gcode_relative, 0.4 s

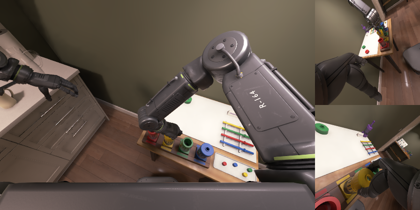R 347 -58 999, -1 0 -100, 1 -100 0, 52, tips 12 9 105, 20 73 105, 6 74 105, -9 36 47, -18 35 43. L 437 391 1168, 0 1 -100, -26 97 1, 81, tips 13 10 103, 18 -89 104, 3 -90 105, -11 -90 102, -24 -88 86. Base. Head 0 55. Camera 126 3 1557, 57 0 -82, 0 -100 0

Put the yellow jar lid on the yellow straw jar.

T1 G91 G1 X-0.9 Y0.2 Z-14.4 A0.0 B0.0 C0.0 S37.2
